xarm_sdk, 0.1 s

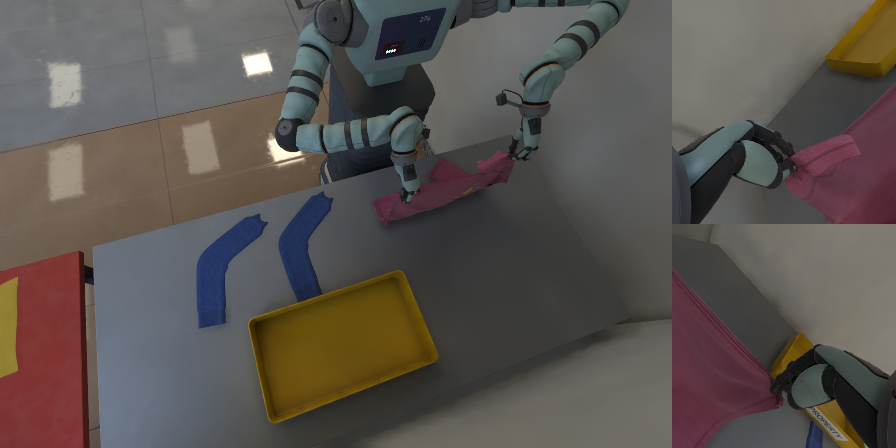R 487 -145 237, -6 0 -100, 100 0 -6, 0, tips 11 45 100, 18 37 102, 3 48 105. L 487 167 300, -6 0 -100, -100 0 6, 0, tips 14 -38 102, 23 -47 104, 4 -46 103. Base. Camera 813 -488 998, -36 16 -92, 31 95 4
right.set_servo_cartesian([486.9, -144.7, 237.0, -176.8, -0.1, 90.0])
right.set_gripper_position(0)
right.move_thumb(11.2, 44.6, 99.6)
right.move_index(17.8, 37.0, 102.0)
right.move_middle(3.3, 47.6, 105.2)
left.set_servo_cartesian([487.4, 166.6, 300.3, 176.6, 0.2, -90.1])
left.set_gripper_position(0)
left.move_thumb(14.2, -38.0, 101.8)
left.move_index(22.8, -47.3, 104.2)
left.move_middle(3.5, -46.2, 103.4)
base.move(0.0, 0.0, 0.0)

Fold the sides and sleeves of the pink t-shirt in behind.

right.set_servo_cartesian([486.4, -144.4, 237.8, -177.1, 0.0, 90.0])
right.move_thumb(16.0, 61.3, 89.5)
right.move_index(15.9, 27.0, 95.9)
right.move_middle(4.1, 36.6, 99.6)
left.set_servo_cartesian([486.6, 166.6, 300.8, 177.0, -0.1, -90.1])
left.move_thumb(17.0, -60.8, 88.7)
left.move_index(16.3, -31.1, 96.1)
left.move_middle(3.5, -40.1, 100.2)
